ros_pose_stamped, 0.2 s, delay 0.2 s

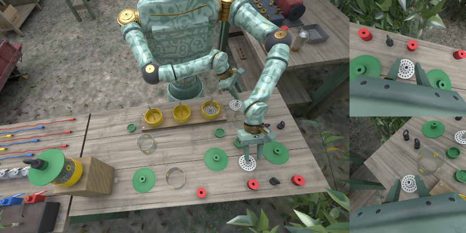R 432 244 923, 37 50 -78, 81 -58 1, 38. L 741 221 902, 65 0 -76, 0 -100 0, 38. Base. Camera 905 -29 1581, -51 -7 -86, 8 99 -12
right_pose: {position: {x: 0.4323, y: 0.2438, z: 0.9234}, orientation: {x: -0.839, y: -0.431, z: -0.296, w: 0.149}}
right_gripper: {position: 0.0381}
left_pose: {position: {x: 0.7408, y: 0.2209, z: 0.9019}, orientation: {x: 0.939, y: 0.000, z: 0.343, w: 0.001}}
left_gripper: {position: 0.0379}
base: {forward: 0.0000, left: 0.0000, turn_left: 0.000}

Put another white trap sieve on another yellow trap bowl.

right_pose: {position: {x: 0.4352, y: 0.2518, z: 0.9026}, orientation: {x: -0.814, y: -0.469, z: -0.296, w: 0.170}}
left_pose: {position: {x: 0.7407, y: 0.2204, z: 0.9019}, orientation: {x: 0.939, y: 0.000, z: 0.343, w: 0.001}}
base: {forward: 0.0000, left: 0.0001, turn_left: 0.000}
